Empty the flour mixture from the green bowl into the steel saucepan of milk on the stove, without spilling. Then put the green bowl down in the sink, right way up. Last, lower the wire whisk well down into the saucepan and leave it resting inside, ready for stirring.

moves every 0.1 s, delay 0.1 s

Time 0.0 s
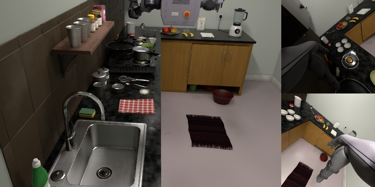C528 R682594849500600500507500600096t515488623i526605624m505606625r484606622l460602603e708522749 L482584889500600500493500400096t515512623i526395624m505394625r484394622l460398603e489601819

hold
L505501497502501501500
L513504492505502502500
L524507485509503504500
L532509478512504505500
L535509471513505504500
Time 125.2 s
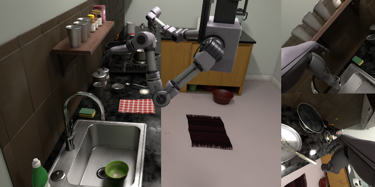C528 R534637804533592520446501584044t515517624i523577625m505576625r489540566l473538559e578622716 L471619548467594499588531463096t515512623i526395624m505394625r484394622l460398603e534656529

hold
hold
hold
hold
hold
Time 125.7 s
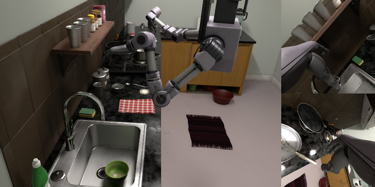C528 R534637804533592520446501584044t515517624i523577625m505576625r489540566l473538559e578622716 L471619548467594499588531463096t515512623i526395624m505394625r484394622l460398603e534656529

hold
hold
hold
hold
hold
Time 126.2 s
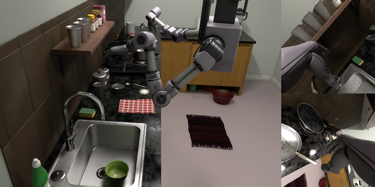C528 R534637804533592520446501584044t515517624i523577625m505576625r489540566l473538559e578622716 L471619548467594499588531463096t515512623i526395624m505394625r484394622l460398603e534656529

hold
hold
hold
hold
hold
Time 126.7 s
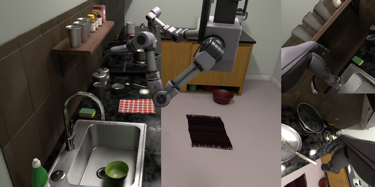C528 R534637804533592520446501584044t515517624i523577625m505576625r489540566l473538559e578622716 L471619548467594499588531463096t515512623i526395624m505394625r484394622l460398603e534656529

hold
hold
hold
hold
hold
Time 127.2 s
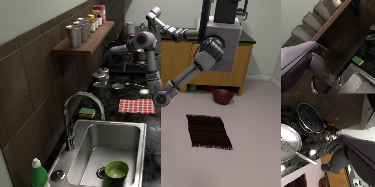C528 R534637804533592520446501584044t515517624i523577625m505576625r489540566l473538559e578622716 L471619548467594499588531463096t515512623i526395624m505394625r484394622l460398603e534656529

hold
hold
hold
hold
hold
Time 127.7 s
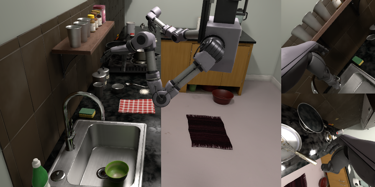C528 R534637804533592520446501584044t515517624i523577625m505576625r489540566l473538559e578622716 L471619548467594499588531463096t515512623i526395624m505394625r484394622l460398603e534656529

done
